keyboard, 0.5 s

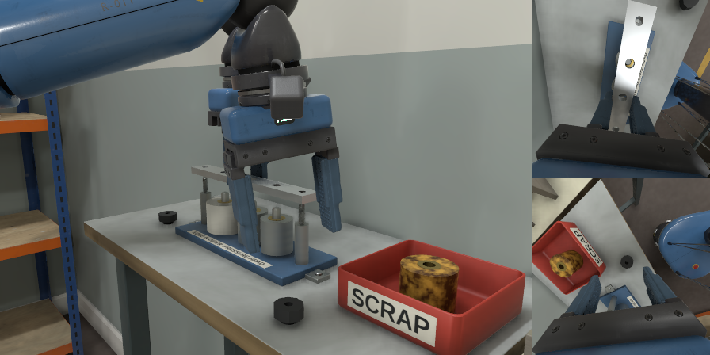R 23 139 424, 13 99 3, -95 14 -29, 74. L -28 130 629, 0 100 0, -77 0 -64, 32. Base. Camera 239, 0 21 98, 100 1 0

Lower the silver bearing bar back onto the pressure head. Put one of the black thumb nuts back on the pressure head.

R> f18 k6 q45 l2 L> f1 x32
